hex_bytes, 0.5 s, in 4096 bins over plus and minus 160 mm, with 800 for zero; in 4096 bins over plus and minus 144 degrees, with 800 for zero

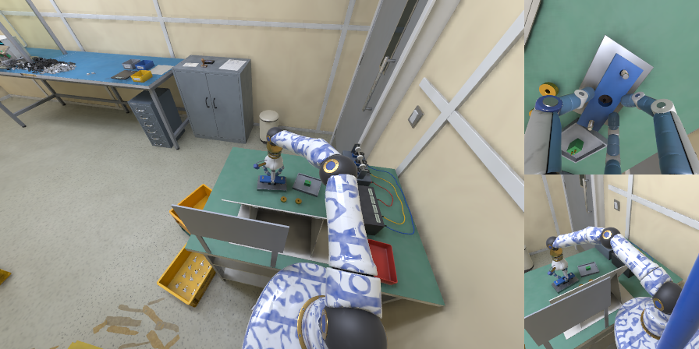R 54 709 610, 0 100 0, 5 0 100, 38, tips 0 -36 147, 17 14 144, -18 14 144. Base. Head 11 49. Camera 766, 0 75 66, 100 0 0

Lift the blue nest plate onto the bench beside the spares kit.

7D07EA65F800800800E1C8008197FC7F97F980480E7F47FD800800800800800
